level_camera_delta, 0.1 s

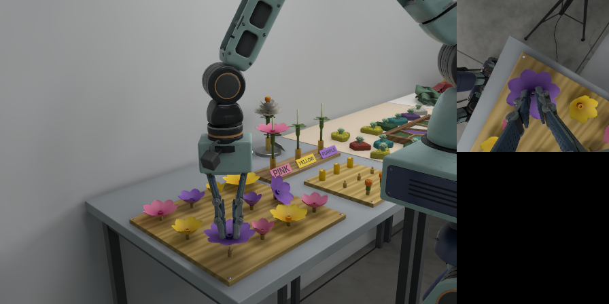R -13 409 760, 0 100 0, -100 0 6, 13. Base. Camera 475, -1 32 95, 100 4 0

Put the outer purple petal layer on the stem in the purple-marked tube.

R502499504500500500496 B500500500
